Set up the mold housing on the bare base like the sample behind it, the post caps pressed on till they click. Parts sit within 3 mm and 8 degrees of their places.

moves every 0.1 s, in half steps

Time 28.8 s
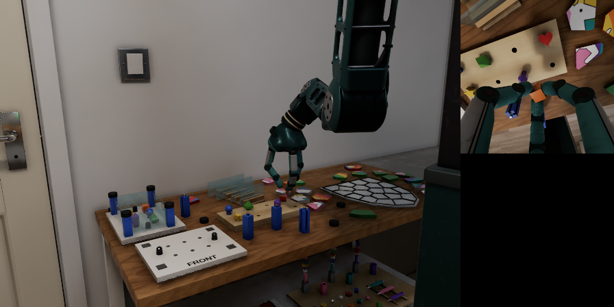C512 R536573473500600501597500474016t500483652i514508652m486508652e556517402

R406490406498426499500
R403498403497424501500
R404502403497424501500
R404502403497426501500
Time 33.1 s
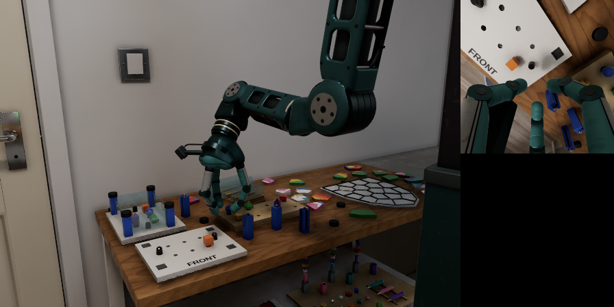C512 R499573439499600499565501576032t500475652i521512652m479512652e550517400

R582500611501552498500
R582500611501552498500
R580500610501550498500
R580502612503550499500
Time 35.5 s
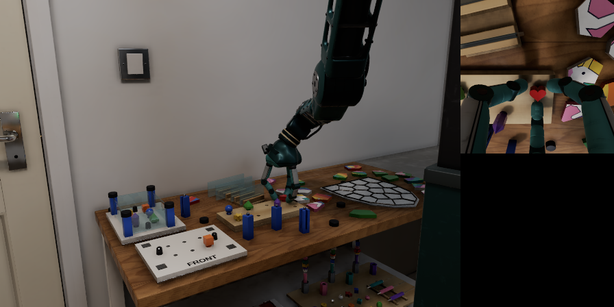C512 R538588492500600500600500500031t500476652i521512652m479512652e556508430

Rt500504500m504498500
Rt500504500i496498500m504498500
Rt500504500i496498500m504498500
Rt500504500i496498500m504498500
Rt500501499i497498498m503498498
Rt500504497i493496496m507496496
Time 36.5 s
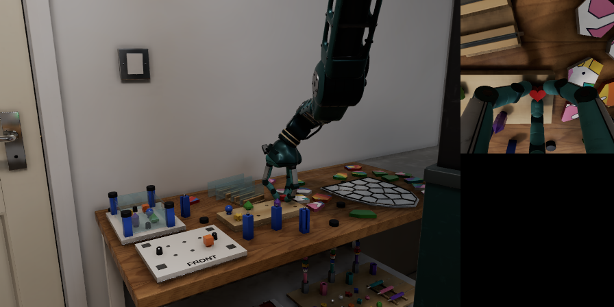C512 R538588492500600500600500500020t500482652i516509652m484509652e556508429

R500488500
R500480500
R497470497
R493460491
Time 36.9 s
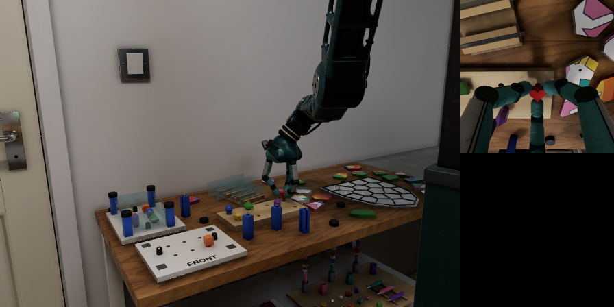C512 R538585492500600500600500500020t500482652i516509652m484509652e556509428

R476456477
R454458456
R433470437
R419486421
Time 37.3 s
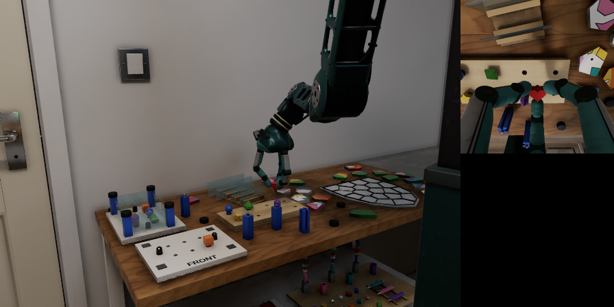C512 R529576484500600501600500500020t500482652i516509652m484509652e554513418

R411496414
R410500412
R409500414
R409500414497498501500
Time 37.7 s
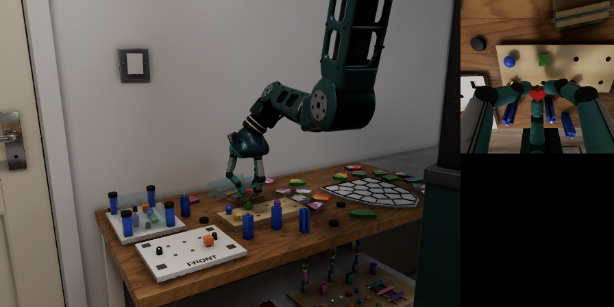C512 R513575468501600501600499500020t500482652i516509652m484509652e552516404

R409500414
R410500412
R410500412
R411500414
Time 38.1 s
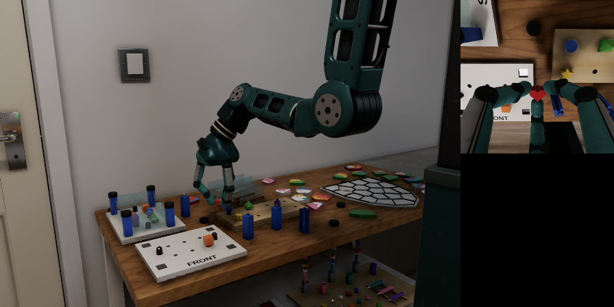C512 R492575448501600500600499501020t500482652i516509652m484509652e551517397

R416506418
R424518427
R443532444
R467540467
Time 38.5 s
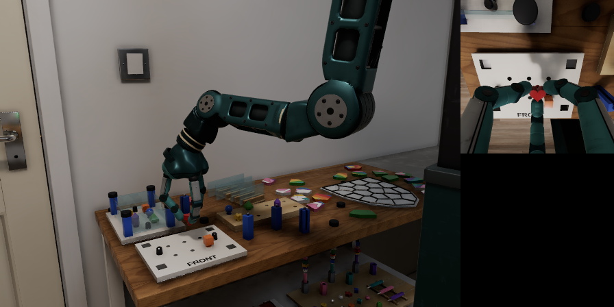C512 R477579432501600500600499501020t500482652i516509652m484509652e549517396

R486534487
hold
R500504500
hold
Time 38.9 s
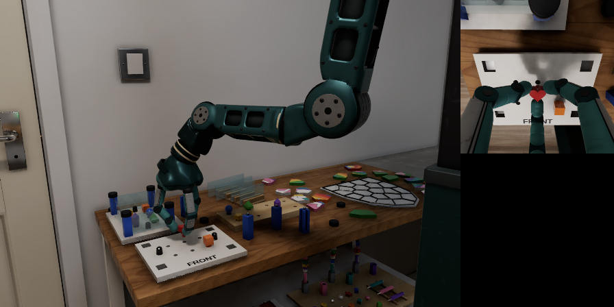C512 R475583431500600500600500501020t500482652i516509652m484509652e548517396

hold
R500504500
R500508500502500501500
R500510500
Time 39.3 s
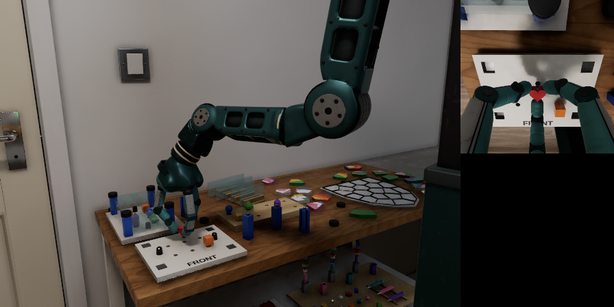C512 R475584431500600500600500501020t500482652i516509652m484509652e548517396

R502512501503500499500
R499512502
R499512502
R500512500
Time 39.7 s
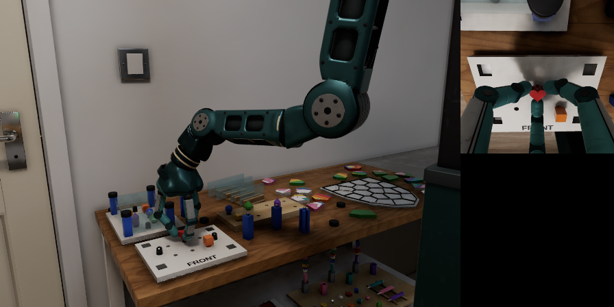C512 R475587431500600501600500501020t500482652i516509652m484509652e547517396

R500512500
R500508500
hold
hold
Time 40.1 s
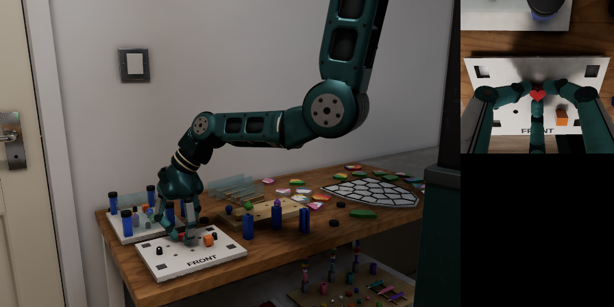C512 R475588431500600501600500501019t500482652i516509652m484509652e547517396

hold
R500504500t500503499i495497498m505497498
R500506500t500501500i499500500m501500500
Rt500499500i501500500m499500500
Rt500498500i501501500m499501500
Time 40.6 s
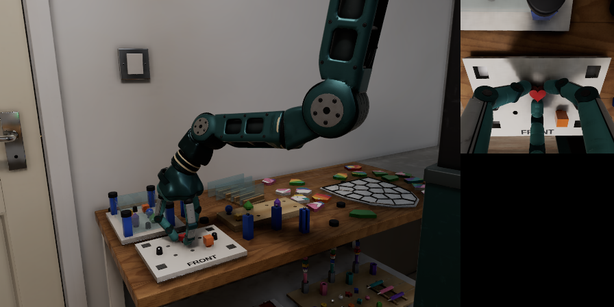C512 R475589431500600501600500501023t500481652i517510652m483510652e547517396

R500500500t500498500i502501500m498501500
R500498500t500497500i502501500m498501500
R500492500i503502500m497502500
R500486500t500497500
R500476500m498501500
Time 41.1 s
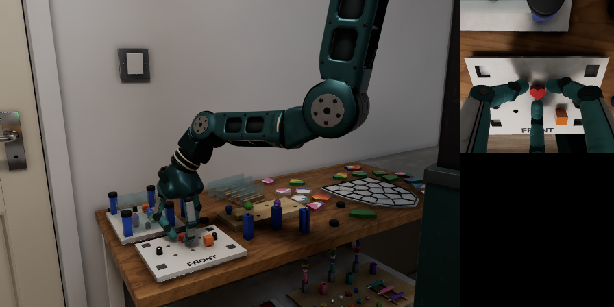C512 R475587431500600501600500501029t500477652i520512652m480511652e547517396

R501470503t500498500
R509464510500498500500
R521464520500496500500
R542476538500490500500
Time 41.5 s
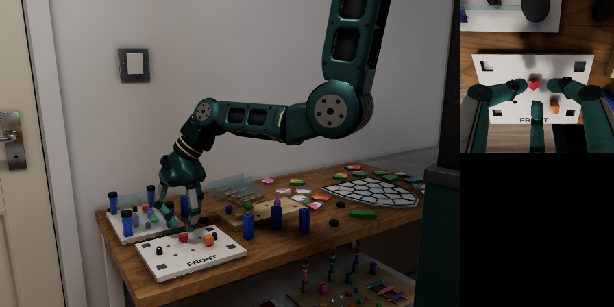C512 R477580433500600501600500502032t500475652i521512652m479512652e549517396

R563488558500486500500m499500500
R579498572498484499500
R585500578498484499500
R582502575498484499500
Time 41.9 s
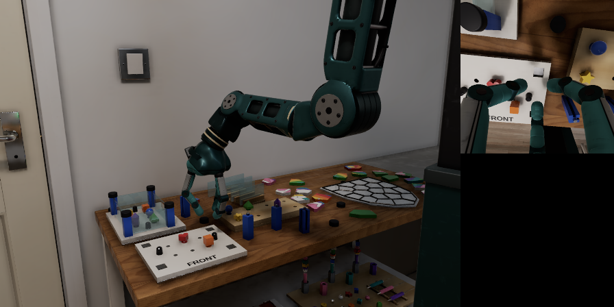C512 R492579446500600500599500513032t500475652i521512652m479512652e551517397

R572502567500486500500
R554508551501490498500
R537516534501494498500
R518514517
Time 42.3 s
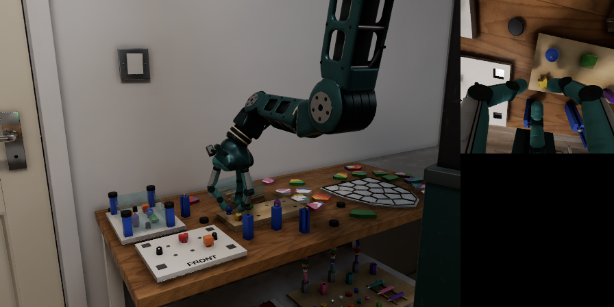C512 R504581457499600500598501520032t500475652i521512652m479512652e551516402

hold
hold
hold
R501518498i499499500m501499500
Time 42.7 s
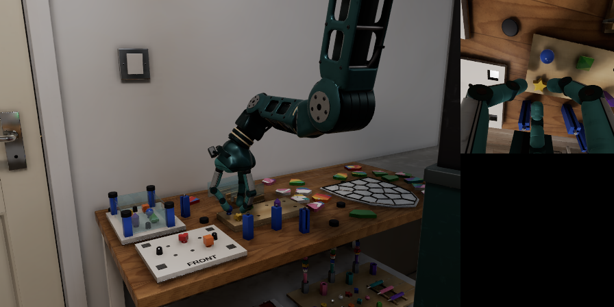C512 R504581458500600500598500521032t500475652i521512652m479512652e551516403

R501534498500498500500t500504499i495497498m506497498
R500534500t500501500i499499500m502499500
R499522502t500501500i498499499m502499499
R500510500t500504499i495497498m505497498
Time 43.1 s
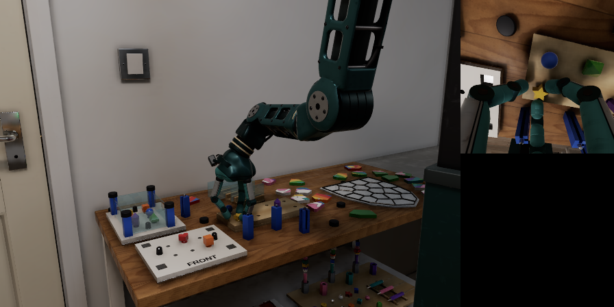C512 R504587458500600500598500521027t500477652i518511652m482511652e550516404

R500504500t500500501i499500500m501500500
Rt500502499i497498499m504498499
Rt500498501i504502502m496502502
Rt500501501i501500502m499500502
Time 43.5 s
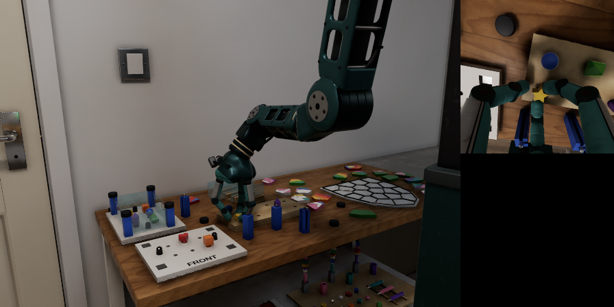C512 R504588458500600500598500521022t500479652i516509651m484509651e550516404

Rt500503501i499499501m502499501
Rt500505500i496498500
Rt500505500i496497500m505497500
Rt500505500i496498500m504498500
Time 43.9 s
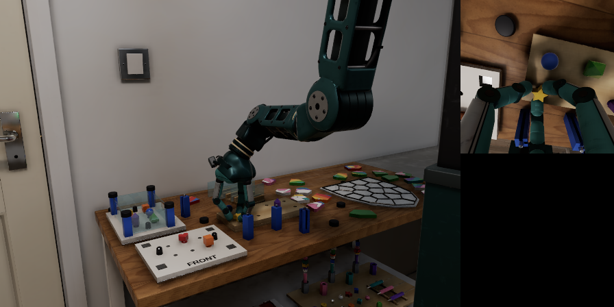C512 R504588458500600500598500521017t500483653i515509653m486508653e550516404

Rt500503500i501500500m499500500
Rt500503498i496497497m504498497
Rt500506496i491495495m509495495
R500500500t500508496i488493494m512493494
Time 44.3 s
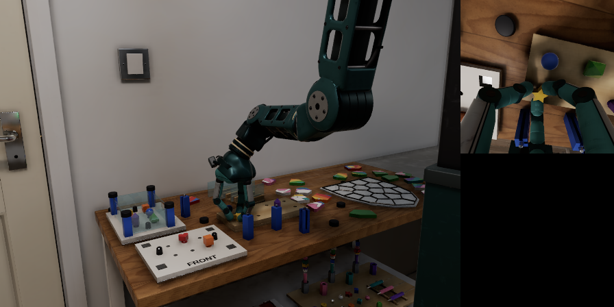C512 R504588458500600500598500521014t500485652i514508652m487508652e550516404

R500496500
R500490500m510494495
R500484500
R499480497
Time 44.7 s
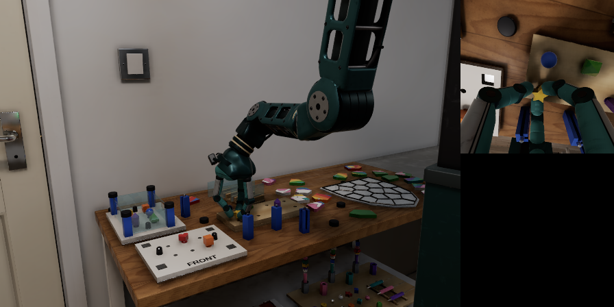C512 R504586458500600500598500521014t500485652i513508652m487507652e550516403

R494476492501490498500
R486476485501476498500
R475482474498456499500
R466492465498440499500
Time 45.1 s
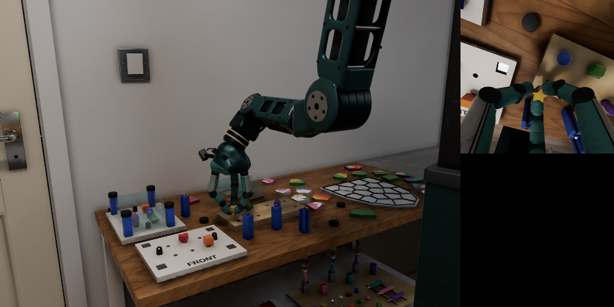C512 R501581454500600500591500542014t500485652i513508652m487507652e549516404

R458498456500428500500
R454500448500420500500
R453500448497418501500
R453500448497418501500
